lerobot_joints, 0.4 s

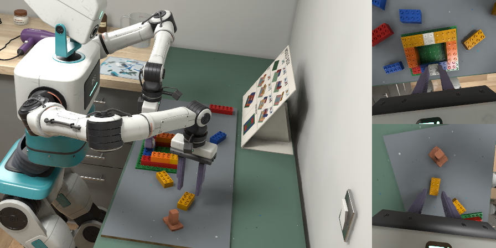R joints 113 40 -112 92 -73 83 -24, 498 -218 60, 0 0 -100, -95 31 0, 48. L joints 114 16 -101 112 -70 78 92, 341 12 64, 0 0 -100, 0 -100 0, 30. Torso joints 286. Base. Camera 517 -1508 1024, -3 87 -50, 99 9 9
{"right_j1.pos": 113.0, "right_j2.pos": 40.0, "right_j3.pos": -112.2, "right_j4.pos": 92.3, "right_j5.pos": -72.8, "right_j6.pos": 82.5, "right_j7.pos": -24.4, "right_grip.pos": 38, "left_j1.pos": 113.8, "left_j2.pos": 15.9, "left_j3.pos": -101.4, "left_j4.pos": 112.1, "left_j5.pos": -70.4, "left_j6.pos": 77.6, "left_j7.pos": 92.0, "left_grip.pos": 24, "t1.pos": 286.4, "forward.pos": 0.0, "left.pos": 0.0, "turn_left.pos": 0.0}

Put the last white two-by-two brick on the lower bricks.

{"right_j1.pos": 113.0, "right_j2.pos": 40.0, "right_j3.pos": -112.2, "right_j4.pos": 92.4, "right_j5.pos": -72.9, "right_j6.pos": 82.5, "right_j7.pos": -24.2, "right_grip.pos": 38, "left_j1.pos": 113.6, "left_j2.pos": 16.0, "left_j3.pos": -101.7, "left_j4.pos": 112.3, "left_j5.pos": -70.7, "left_j6.pos": 77.4, "left_j7.pos": 92.0, "left_grip.pos": 16, "t1.pos": 286.4, "forward.pos": 0.1, "left.pos": 0.0, "turn_left.pos": 0.0}
